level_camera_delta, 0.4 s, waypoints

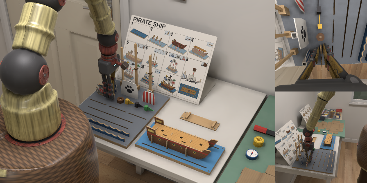R -135 1176 1593, 0 100 -1, -51 -1 -86, 16. Base. Camera 1207, -1 59 81, 100 2 0

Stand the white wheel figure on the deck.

R499503500501500500500 B500500500
